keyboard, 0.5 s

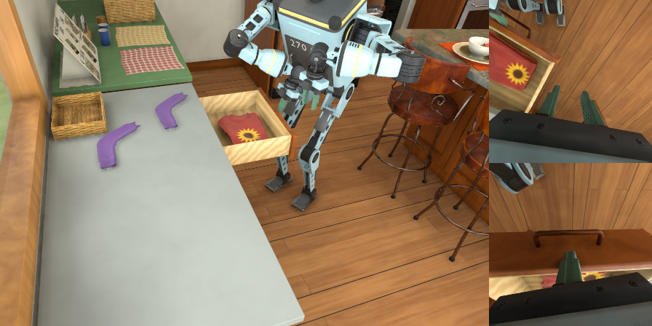R 229 982 1543, -28 94 -18, 54 0 -84, 0. L 301 771 1267, 1 100 0, 61 0 -79, 40. Base. Camera 1741, 4 65 76, 100 -5 0

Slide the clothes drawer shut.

R> a51 f2 s16 k3 e2 j5
